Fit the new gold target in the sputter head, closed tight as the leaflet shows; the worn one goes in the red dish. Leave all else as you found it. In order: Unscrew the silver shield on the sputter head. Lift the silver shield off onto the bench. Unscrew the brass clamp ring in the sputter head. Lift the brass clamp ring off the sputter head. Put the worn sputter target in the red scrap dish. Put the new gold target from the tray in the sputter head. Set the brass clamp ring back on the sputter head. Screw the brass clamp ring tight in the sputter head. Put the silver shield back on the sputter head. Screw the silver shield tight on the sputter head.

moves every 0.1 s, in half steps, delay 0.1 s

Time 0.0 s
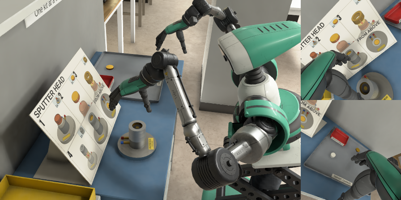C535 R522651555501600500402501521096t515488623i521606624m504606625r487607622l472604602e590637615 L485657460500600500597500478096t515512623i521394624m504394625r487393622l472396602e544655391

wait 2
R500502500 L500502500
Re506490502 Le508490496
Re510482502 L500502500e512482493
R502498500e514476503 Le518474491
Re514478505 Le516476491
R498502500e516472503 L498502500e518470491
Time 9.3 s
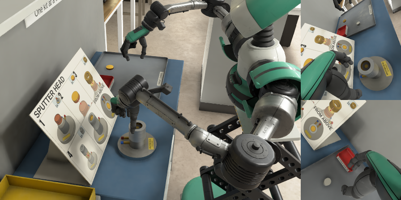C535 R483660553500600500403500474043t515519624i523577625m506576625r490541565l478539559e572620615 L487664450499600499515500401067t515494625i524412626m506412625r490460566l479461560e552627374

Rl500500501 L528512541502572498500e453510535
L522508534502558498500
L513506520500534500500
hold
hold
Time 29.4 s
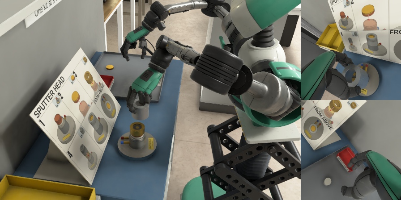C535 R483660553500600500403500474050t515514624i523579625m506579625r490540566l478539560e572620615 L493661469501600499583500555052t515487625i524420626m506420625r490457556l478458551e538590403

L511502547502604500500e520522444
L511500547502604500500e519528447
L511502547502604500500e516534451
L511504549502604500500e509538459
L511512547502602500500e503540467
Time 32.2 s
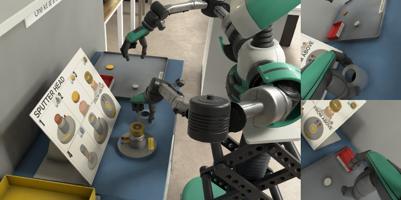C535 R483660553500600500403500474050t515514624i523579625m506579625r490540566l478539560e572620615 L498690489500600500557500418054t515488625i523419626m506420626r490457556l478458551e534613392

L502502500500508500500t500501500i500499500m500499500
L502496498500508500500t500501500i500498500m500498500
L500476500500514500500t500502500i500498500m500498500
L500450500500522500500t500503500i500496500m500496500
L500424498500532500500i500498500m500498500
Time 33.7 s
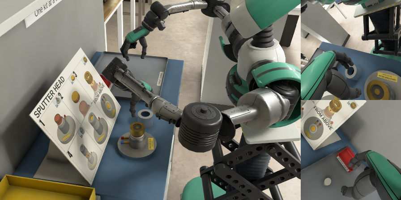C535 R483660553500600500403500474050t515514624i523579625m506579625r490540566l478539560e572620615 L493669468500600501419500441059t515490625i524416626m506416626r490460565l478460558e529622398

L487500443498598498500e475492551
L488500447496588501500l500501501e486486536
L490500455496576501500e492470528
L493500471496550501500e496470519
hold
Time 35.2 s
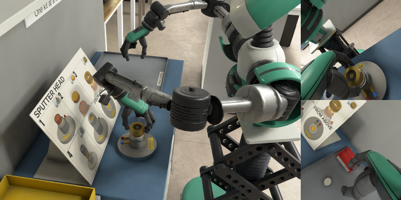C535 R483660553500600500403500474050t515514624i523579625m506579625r490540566l478539560e572620615 L491678456500600500400500509046t515484625i524423626m506423626r490460566l478461559e525618407

Lt501485498i499504499m500506498r500500497l501499498
Lt502474494i499509498m500511496
Lt502473493i499512498m500513496r500500497l501500497
Lt502471493i499515498m500516496r500500497l500500498
Ll500500498
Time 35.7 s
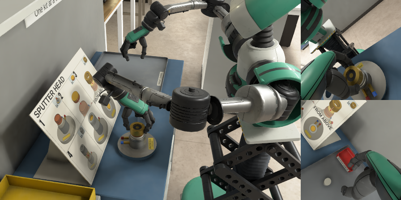C535 R483660553500600500403500474050t515514624i523579625m506579625r490540566l478539560e572620615 L491678456500600500400500509044t515482624i524423625m506423625r490460562l479460556e525618407

Lr500500497l500500498
L502498500l501499498
Li498513497r500499497l501499498
hold
Lt503471492r500499498l500500498
hold
L502498500500496500500
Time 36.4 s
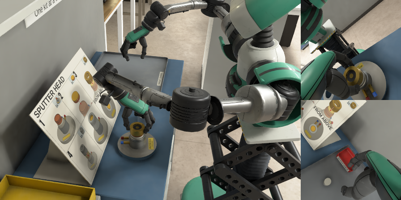C535 R483660553500600500403500474050t515514624i523579625m506579625r490540566l478539560e572620615 L491678456500600500400500509044t515483624i524424625m506424625r490459557l479459552e525618407

L502498500500488500500r500499499l500499499
L502498500500478500500
L502498500500466500500
L500498500500456500500r499499499
L500498502500448500500t508470492i498512498e516496470
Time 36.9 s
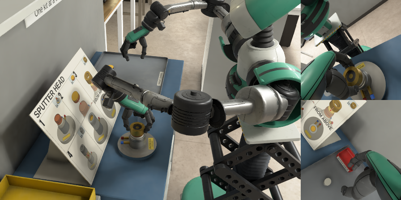C535 R483660553500600500403500474050t515514624i523579625m506579625r490540566l478539560e572620615 L491678456500600499401500487044t511483624i524425625m507423625r490458556l478458551e527619403

L500498502500444500500
L500498502500444502500
L500498500502454502500
L500498500502476500500
hold
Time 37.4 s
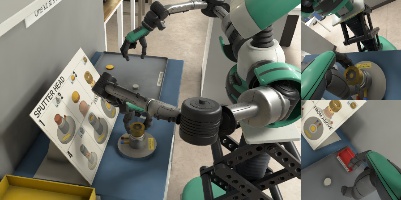C535 R483660553500600500403500474050t515514624i523579625m506579625r490540566l478539560e572620615 L491678456500600500414500449044t516482624i524424625m506424625r490457556l478458551e531619396

hold
L502498500500472502500
L502498500500442502500e531494456
L502498498500414500500
L502498498500400500500e560492431
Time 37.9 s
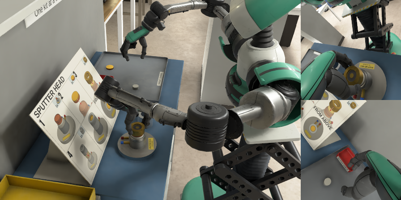C535 R483660553500600500403500474050t515514624i523579625m506579625r490540566l478539560e572620615 L491678456500600499437500422044t517482624i524424625m506424625r490457556l478458551e536618388

L502498498500392500500
L500498498500390502500t501471492e572486437
L500498498500392502500
L502498498500396502500
L500498498500406502500e546480475
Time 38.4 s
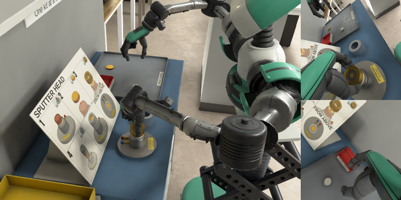C535 R484660553500600500403500474050t515514624i523579625m506579625r490540566l478539560e572620615 L491678456500600499527499404044t517482624i524423625m506423625r490457556l478458551e553615374

L500498500500416502500
L500500498500420500500e520490489
L500500498500418500500e505510495
L500500498500416500500e491526498
L499500496498410500500e474522510
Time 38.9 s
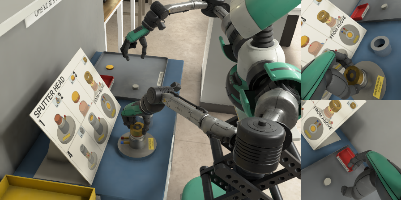C535 R483660553500600500403500474050t515514624i523579625m506579625r490540566l478539560e572620615 L491678456501600500584499446044t517482624i524423625m506423625r490457556l478458551e557615372

L499500496498400500500
L500500498500392500500t500472492i498515497
L500500498500388500500
L500500498500388500500e420472582
L502500498498390500500e428468590
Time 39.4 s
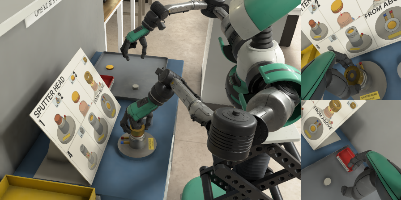C535 R483660553500600500403500474050t515514624i523579625m506579625r490540566l478539560e571621615 L491678456500600501589500545044t517483624i524424625m506424625r490457556l478458551e541613384

L502498498498390500500t499471493i499513498
Re502500500 L502500498498390498500e446480588
L502500498500390498500e463458590
L502500498500390498500e477442589
L502498498500402500500t500483497i499507499m500508498e487452577
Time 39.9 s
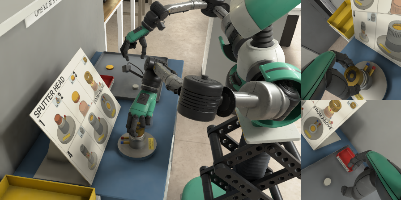C535 R483660553500600500403500474050t515514624i523579625m506579625r490540566l478539560e572620615 L491678456500600500521500598044t516483624i525425625m506425625r490457556l478458551e529604407

L502498498500426500500t500498500i500501500m500501500e495468550
L502500498500452500500t501500500i500499500m500499500e497482533
L502498500t501501500i500498500m500498500
L502498500500494500500t501500500i500497500m500497500
Lt501501500i500497500m500497500
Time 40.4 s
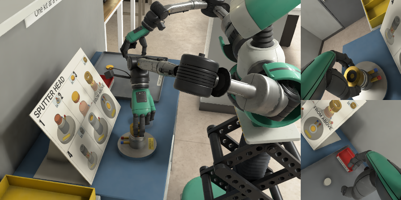C535 R483660553500600500403500474050t515514624i523579625m506579625r490540566l478539560e572620615 L491678456500600499483501599049t516486625i525422625m507422626r490457556l478458551e528599415

Lt500506500i500494500m500495500r500502502l500501502
Lt499505500i499496500r500501504l501503503
Lt499502500l501502505
L498502500t499499500r500501506l500501503
Ll500500502
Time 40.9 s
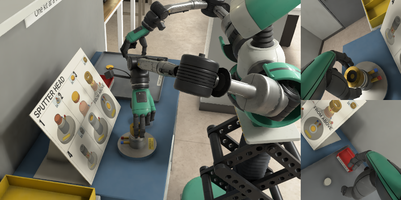C535 R483660553500600500403500474050t515514624i523579625m506579625r490540566l478539560e572620615 L491678456500600499483501599058t516491625i524417625m507417625r490459561l479461556e528599415

Lr500501505l500500502
Lr500500502
Lr500500502l501500502
L500498500500502500500
L500498500500520500500l501500502
L500498500500542500500
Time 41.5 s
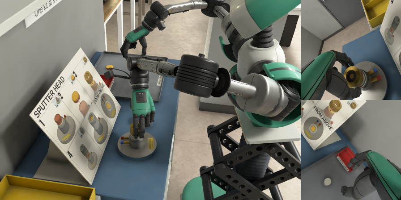C535 R483660553500600500403500474050t515514624i523579625m506579625r490540566l478539560e572620615 L491678456500600499488501599057t515490625i524417625m507417625r490460566l479461559e528599415

L502500500500572500500l500500501e519480473
L502500500500594500500
L502498498500604500500
L500498500500606500500e540488432
L500498500500606502500
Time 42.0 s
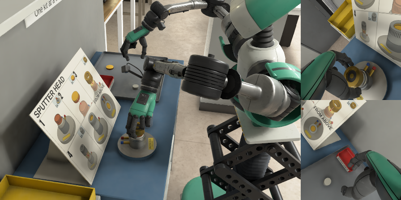C535 R483660553500600500403500474050t515514624i523579625m506579625r490540566l478539560e572620615 L491678456501600500555500583057t515490625i524417625m507417625r490460566l479461560e535595403

L500500500500608500500
L500500500500608500500e557544397
L502500498500606500500e562568394
L502500498502606500500e566578403
L499500496502606500500
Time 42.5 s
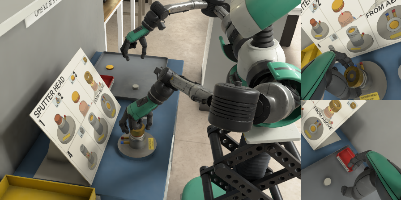C535 R483660553500600500403500474050t515514624i523579625m506579625r490540566l478539560e572620615 L491678456501600499600499502057t515490625i524417625m507417625r490460566l479461560e550606379

L497498497502600502500
L498498498502590502500
L498500500502586500500
L498500500502584498500
L498500498502582498500
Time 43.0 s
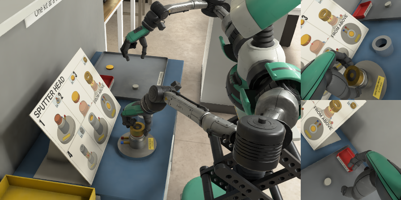C535 R483660553500600500403500474050t515514624i523579625m506579625r490540566l478539560e572620615 L491678456500600498568499426057t515490625i524417625m507417625r490460566l479461560e557614372

L498500498502586498500
L498500500502594498500
L498498502502600498500
L500498502502604498500
L500498502502608498500e431512559
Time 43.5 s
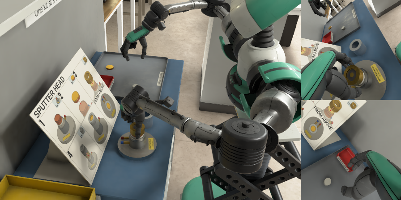C535 R483660553500600500403500474050t515514624i523579625m506579625r490540566l478539560e572620615 L491678456500600499483499401057t515490625i524417625m507417625r490460566l479461560e546619379

L500500500502608498500
L500500500500608498500e433500577
L500500502498608498500
L500498502498608500500e448496579
L502500500498608498500i500501500m500501500
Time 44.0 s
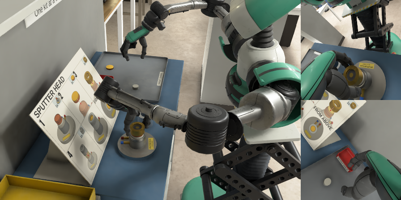C535 R483660553500600500403500474050t515514624i523579625m506579625r490540566l478539560e572620615 L491678456500600500414500449057t515490625i524417625m507417625r490460566l479461560e530620397

L500498500498592498500t500494500i500506500m500506500e469494562
L500500500498568498500t500488500i500511500m500511500
L500498498498540500500t500495500i500502500m500502500r500500499
L500500498498518500500t500489498i499505499m500505498r500500497l500499498
L500500498t501478495i499510498m499510496l501500497
